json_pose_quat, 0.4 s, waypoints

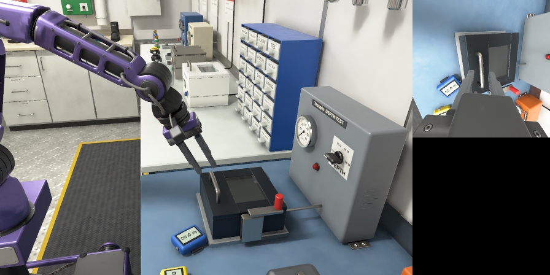R 551 -89 162, 45 1 -90, 89 -15 44, 29. Camera 433 -722 567, 17 88 -45, 98 -19 0
{"arm": {"position": [0.551, -0.089, 0.162], "rotation": [0.147, 0.737, 0.636, 0.175], "gripper": 0.029}}

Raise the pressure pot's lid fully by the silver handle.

{"arm": {"position": [0.571, -0.084, 0.119], "rotation": [0.172, 0.687, 0.683, 0.178]}}
